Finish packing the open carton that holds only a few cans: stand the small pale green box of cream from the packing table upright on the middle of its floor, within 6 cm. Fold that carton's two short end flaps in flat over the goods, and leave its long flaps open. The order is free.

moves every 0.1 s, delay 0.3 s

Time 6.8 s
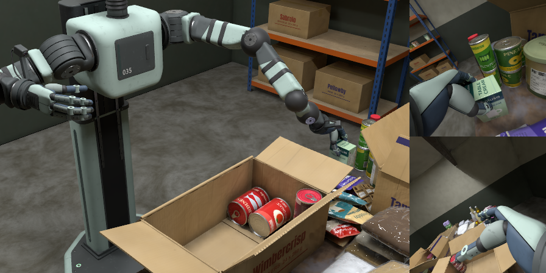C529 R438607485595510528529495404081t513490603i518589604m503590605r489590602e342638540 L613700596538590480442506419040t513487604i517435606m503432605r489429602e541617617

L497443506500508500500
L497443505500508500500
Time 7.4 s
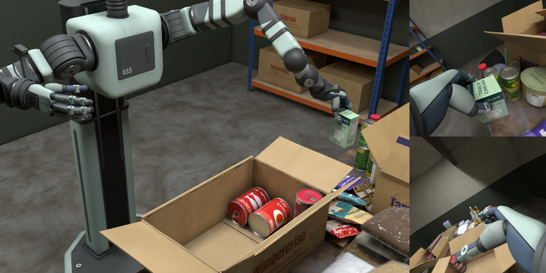C529 R438607486595510528529495404081t513490603i518589604m503590605r489590602e342638540 L611669597534590474429506430040t513487604i517435606m503432605r489429602e541590631

L476462474500515500500e488479509
L472471469500517500500
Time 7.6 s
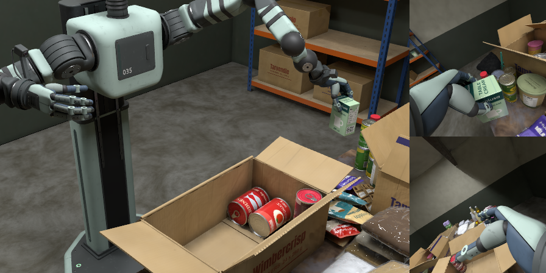C529 R438607486595510528529495404081t513490603i518589604m503590605r489590602e342637540 L608658595532590471423506436040t513487604i517435606m503432605r489429602e539582635

L469482464500517500500
L467488461500517500500
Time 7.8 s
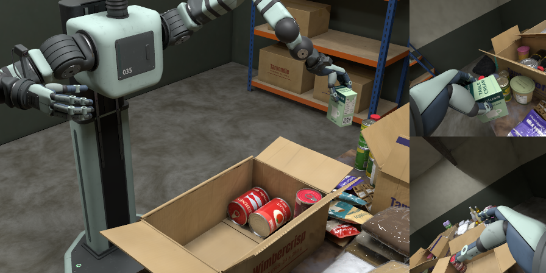C529 R438607486595510528529495404081t513490603i518589604m503590605r489590602e342638540 L603650589528590468417506445040t513487604i517435606m503432605r489429602e536577638

L466494459500516500500
L466497458500515500500
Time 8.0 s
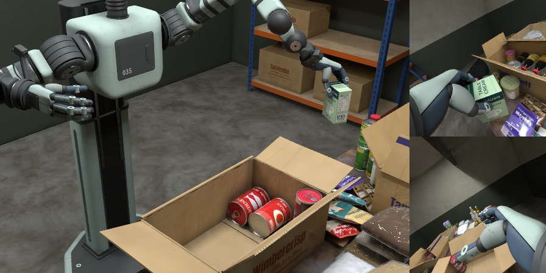C529 R438607486595510528529495404081t513490603i518589604m503590605r489590602e343638540 L596646582524590464410507456040t513487604i517435606m503432605r489429602e534574638

L466500458500515501500
L466500459500515501500
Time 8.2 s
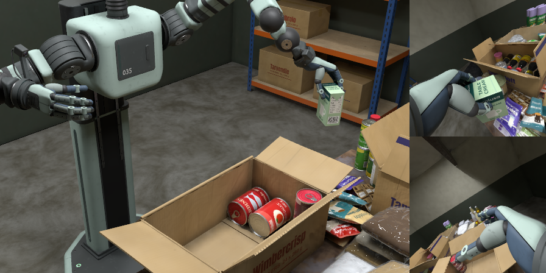C529 R438607486595510528529495404081t513490603i518589604m503590605r489590602e343638540 L589644573520590462406507467040t513487604i517435606m503432605r489429602e531572635

L466499460500514500500
L466499459499514500500
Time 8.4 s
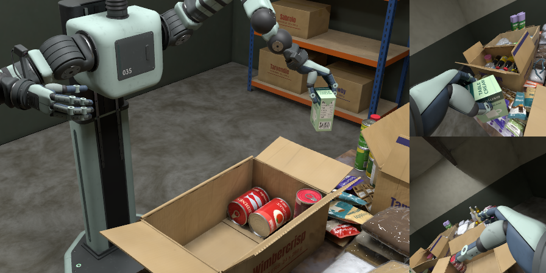C529 R438607485595510528529495404081t513490603i518589604m503590605r489590602e343638540 L582645563515591460403507478040t513487604i517435606m503432605r489429602e529572631

L466499459499514500500
L466499459500515500500
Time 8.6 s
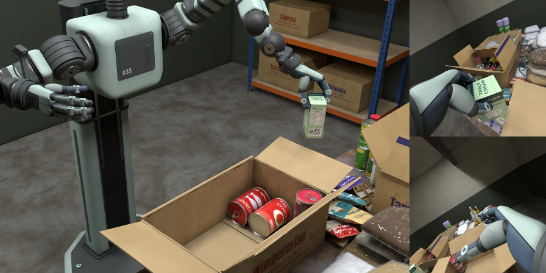C529 R438607485595510528529495404081t513490603i518589604m503590605r489590602e342638540 L574645554511591459401507488040t513487604i517435606m503432605r489429602e527571627

L466498459500515500500
L467498459499514501500
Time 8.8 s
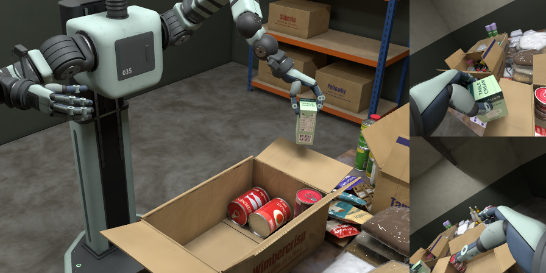C529 R438607485595510528529495404081t513490603i518589604m503590605r489590602e343638540 L567645545507590458400507498040t513487604i517435606m503432605r489429602e525572623

L466499459499514501500
L467499459500515500500
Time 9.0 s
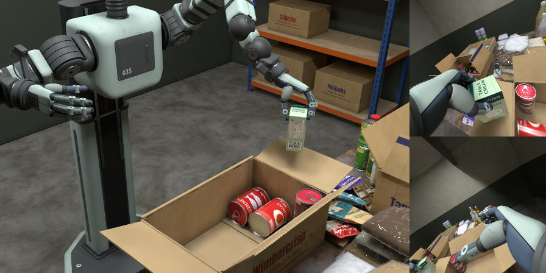C529 R438607485595510528529495404081t513490603i518589604m503590605r489590602e343638540 L559645536502591458401507509040t513487604i517435606m503432605r489429602e522573618

L466503459500516500500
L467507460499516500500
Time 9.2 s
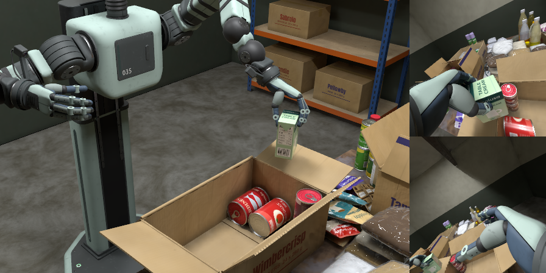C529 R438607485595510528529495404081t513490603i518589604m503590605r489590602e342638540 L552645527497590457402506519040t513487604i517435606m503432605r489429602e519574613

L469516463499515500500
L471524466499514500500
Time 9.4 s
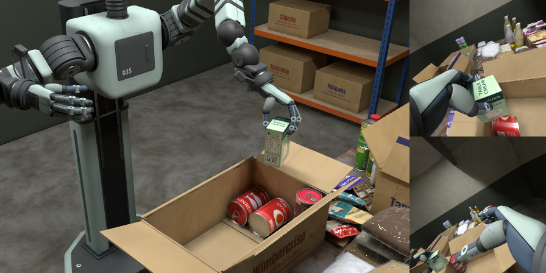C529 R438607485595510528529495404081t513490603i518589604m503590605r489590602e343638540 L545645518492591458405506531040t513487604i517435606m503432605r489429602e516576608

L476534472499510500500
L480542477499506500500
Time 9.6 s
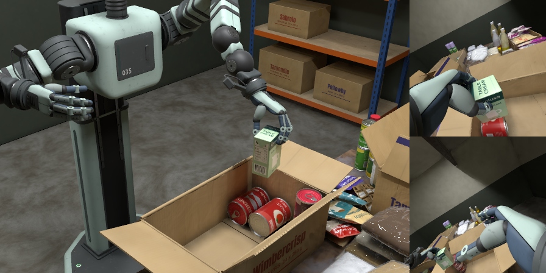C529 R438607485595510528529495404081t513490603i518589604m503590605r489590602e343638540 L538649509488591459409506541040t513487604i517435606m503432605r489429602e514580603

L485547484500504500500
L488550489500504500500
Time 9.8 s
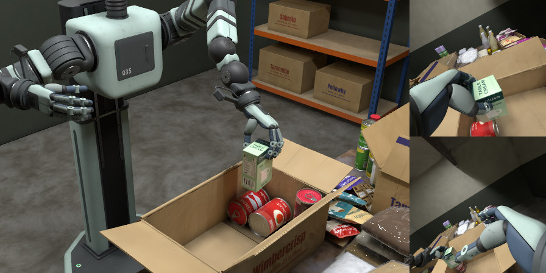C529 R438607485595510528529495404081t513490603i518589604m503590605r489590602e343638540 L532656503484590460413506549040t513487604i517435606m503432605r489429602e512587598

L491550492499504500500
L492549492499504500500
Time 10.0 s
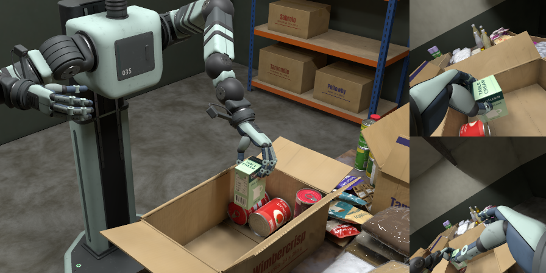C529 R438607485595510528529495404081t513490603i518589604m503590605r489590602e343638540 L528667498483591461414506551040t513487604i517435606m503432605r489429602e510594593

L492545493499503500500
L493537494499503500500t500477495i500514497m501507499r500503500e494540493
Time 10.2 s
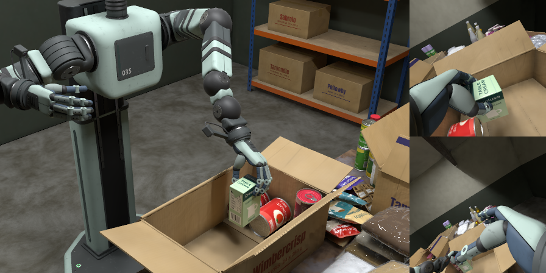C529 R438607485595510528529495404081t513490603i518589604m503590605r489590602e343638540 L527678496482591462416506554040t513487604i517435606m503432605r489429602e509603590

Re500499500 L495525497e497532497
L497513500e498520499
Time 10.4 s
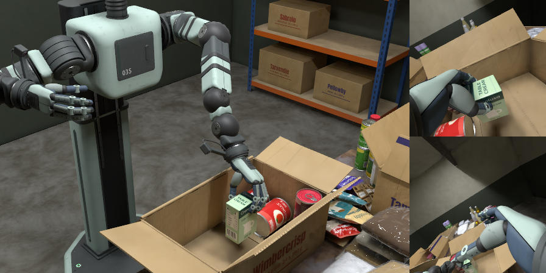C529 R438607485595510528529495404081t513490603i518589604m503590605r489590602e343638540 L525688494481591462417506556040t513487604i517435606m503432605r489429602e507612588

L499504501
hold
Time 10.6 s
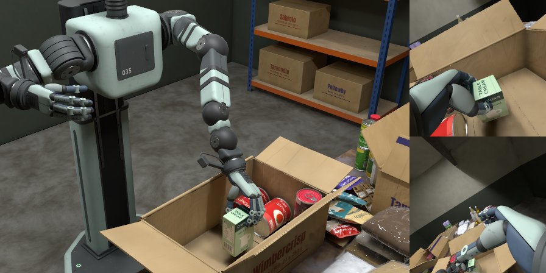C529 R438607485595510528529495404081t513490603i518589604m503590605r489590602e342637540 L524695493480590462418506557040t512487604i517436605m503433605r489429602e507618587

L500498502
hold
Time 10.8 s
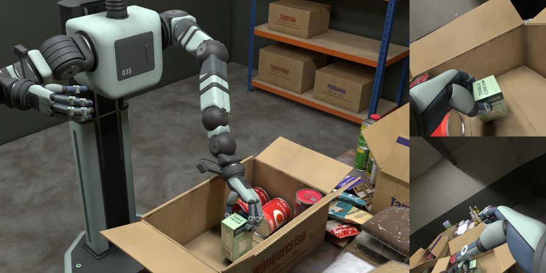C529 R438607486595510528529495404081t513490603i518589604m503590605r489590602e343638540 L524696493481590462418506557040t512487604i517436605m504433605r489429602e507621587

hold
hold
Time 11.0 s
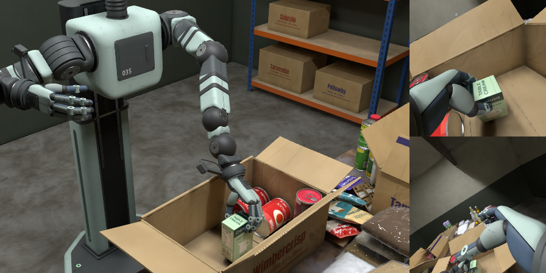C529 R438607485595510528529495404081t513490603i518589604m503590605r489590602e343638540 L524696493481590462418507557040t512487604i517436605m504433605r489429602e507621587

Lt502476495
L500497503
hold
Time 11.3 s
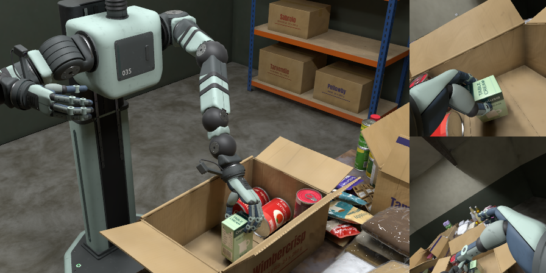C529 R438607485595510528529495404081t513490603i518589604m503590605r489590602e343638540 L524696493481590462418506557040t512487604i517436605m504433605r489429602e507621587

L500497502
hold
hold
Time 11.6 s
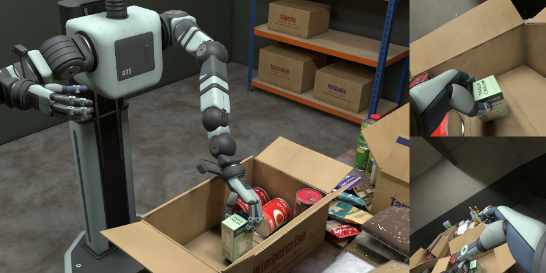C529 R438607485595510528529495404081t513490603i518589604m503590605r489590602e343638540 L524696493481590462418507557040t512487605i517436605m504433605r489429602e507620587

L500499502
L500502502
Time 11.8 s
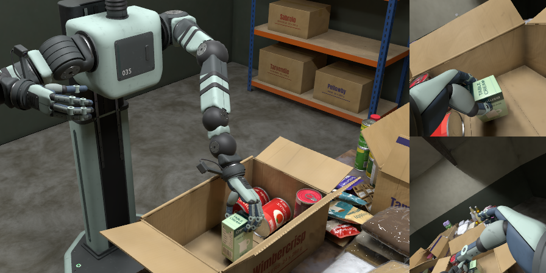C529 R438607485595510528529495404081t513490603i518589604m503590605r489590602e343638540 L524696493481590462418506557040t512487605i517436605m504433605r489429602e507620587

L499503502
L499504502
L500504502
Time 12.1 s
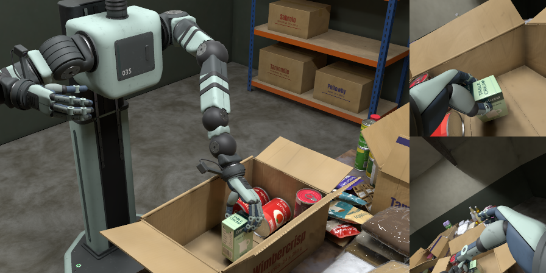C529 R438607485595510528529495404081t513490603i518589604m503590605r489590602e343638540 L524696493481590462418506557040t512487605i517436605m504433605r489429602e507621587

L500504502
L500503502t503476495
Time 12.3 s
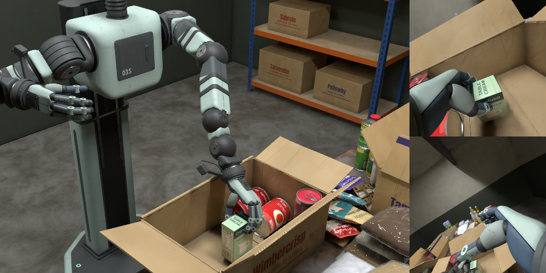C529 R438607485595510528529495404081t513490603i518589604m503590605r489590602e343638540 L524698493481590462418506557040t512487605i517436605m504433605r489429602e506622587

L500503502
L500504502
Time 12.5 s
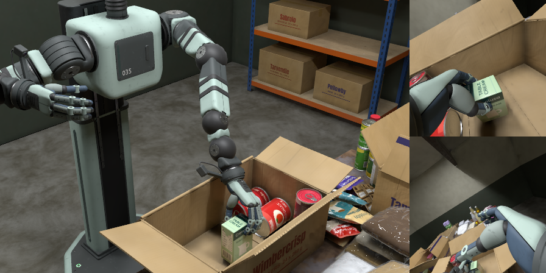C529 R438607485595510528529495404081t513490603i518589604m503590605r489590602e343638540 L524699493480590462418506557040t512487605i517436605m504433605r489429602e506623587

L500504502
L499497502
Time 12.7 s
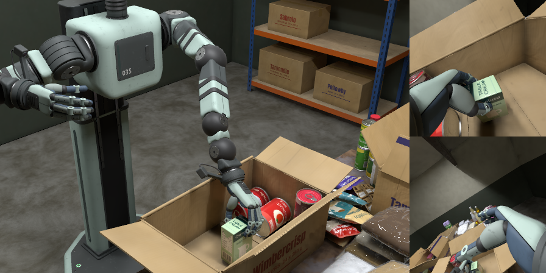C529 R438607485595510528529495404081t513490603i518589604m503590605r489590602e343638540 L524700493481590462418506557040t513487605i517436605m504433605r489429602e506624587

L499497502
hold
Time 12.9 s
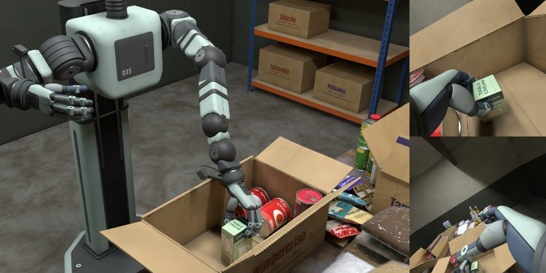C529 R438607486595510528529495404081t513490603i518589604m503590605r489590602e343638540 L524701493481590462418507557040t513487605i517436605m504433605r489430602e506625587

hold
hold
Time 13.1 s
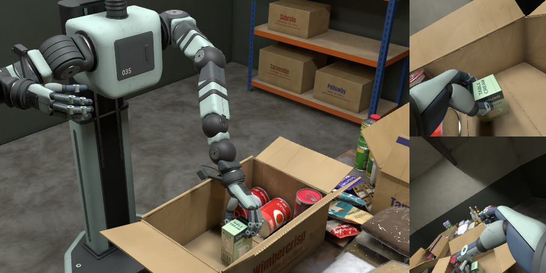C529 R438607486595510528529495404081t513490603i518589604m503590605r489590602e343638540 L524700493480590462418506557040t513487605i517436605m504433605r489430602e506624587

hold
L500499502t500485498i500508499m500504500r500501500
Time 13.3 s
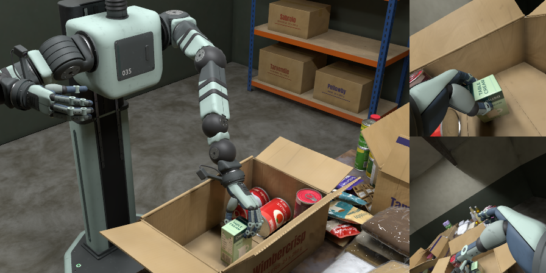C529 R438607485595510528529495404081t513490603i518589604m503590605r489590602e343638540 L524701493480590462418506557040t513487605i517436605m504433605r489430602e506624587

Lt500498500i500501500m500501500r500501500
L500498502500501500500t500501500i500499500m500499500r500499500
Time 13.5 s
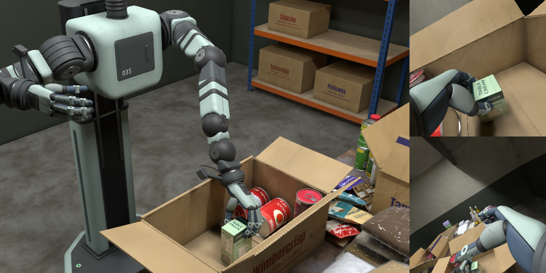C529 R438607485595510528529495404081t513490603i518589604m503590605r489590602e343638540 L524701493481590462418506557040t513487605i517436605m504433605r489430602e506624587

hold
L500499502i500499500m500499500r500498500
Lt500501500i500499500m500499500r500498500
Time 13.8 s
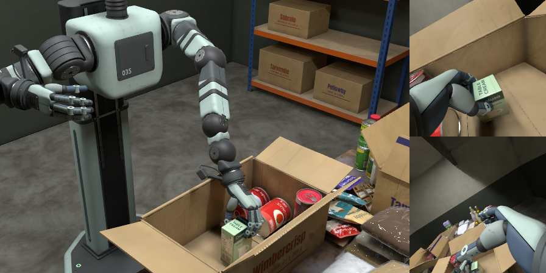C529 R438607486595510528529495404081t513490603i518589604m503590605r489590602e343638540 L524701493481590462418507557042t513489605i518435606m504432606r489430602e506624587

Lt500504500i500496500m500496500r500496500
Lt500506500i500494500m500494500r500495500
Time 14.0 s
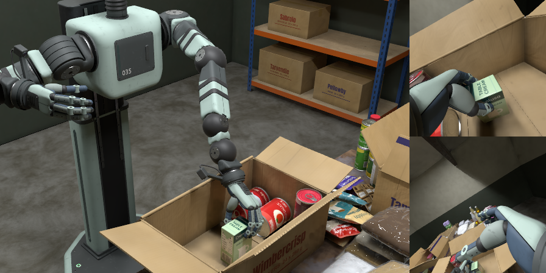C529 R438607486595510528529495404081t513490603i518589604m503590605r489590602e343638540 L524701493480590462419506558045t513490605i518433606m504431606r489428602e506624587

Lt499504500m500496500r500497500
Lm500499500r500499500
Lt499500500m500501500r500501500
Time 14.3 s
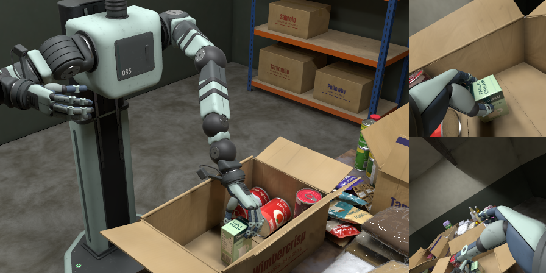C529 R438607486595510528529495404081t513490603i518589604m503590605r489590602e343638540 L524700493480590462419506558051t513493605i518430606m504428606r489425602e506624587

Lr500502500
Lr500503500
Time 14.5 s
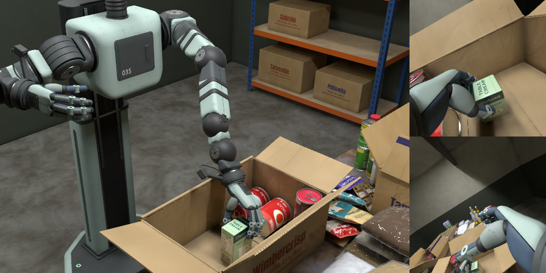C529 R438607486595510528529495404081t513490603i518589604m503590605r489590602e343638540 L524701493480590462419506558054t512494605i518428606m504427606r489426602e506624587

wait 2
R500505501498500502500 L502485505t500504500i500496500m500496500r500496500
R499511501495500504500 L504471508t500507500i500492500m500493500r500493500
R499519501492500506500 L506457511t500510500i500490500m500490500r500490500
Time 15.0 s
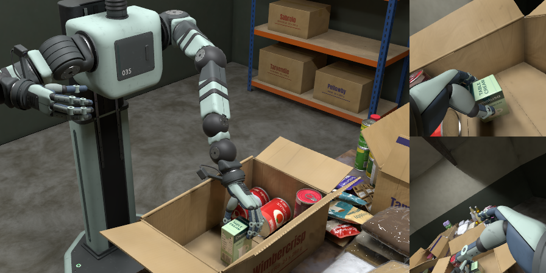C529 R438607486595510528529495404081t513490603i518589604m503590605r489590602e343638540 L524701493480590462419506558054t512494605i518428606m504427606r489427602e506624587

R499525501490499508500 L505451514t500511499i500492500m500489499r500489500
R498530500489499510500 L506445517t500509498i500491498m500490499r500490500
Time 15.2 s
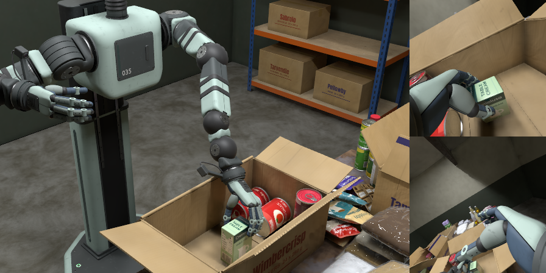C529 R438609485595514528529493405081t513490603i518589604m503590605r489590602e342638540 L525695494480590462419507558061t512498605i518424606m504424606r489423602e509618588

R498531499488500511500 L505447521
R498532500487500511500 L506451528i500496499m500497500
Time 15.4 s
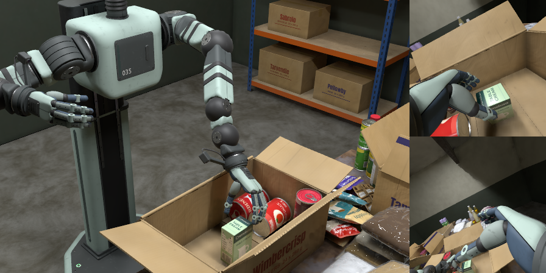C529 R438615485594522527530488405081t513490603i518589604m503590605r489590602e342638542 L526684496480590462419507558075t512505605i518417606m503417606r489416603e512608590

R499532500487499511500 L508458536501500499500
R499532500487499511500 L510469544500504495500
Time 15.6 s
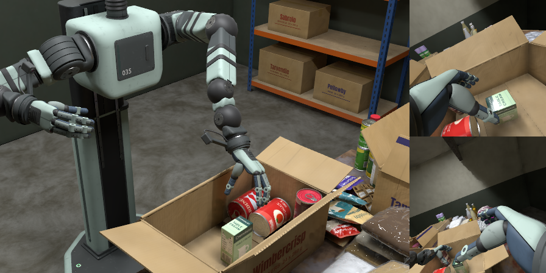C529 R437622484592531525532483407081t513490603i518589604m503590605r489590602e341639543 L527673500480590461419507558081t512509604i518412604m503411605r489410603e515598595

R499532500487500511500 L511480551499508490500
R499532500487500511500 L512490556498509489500
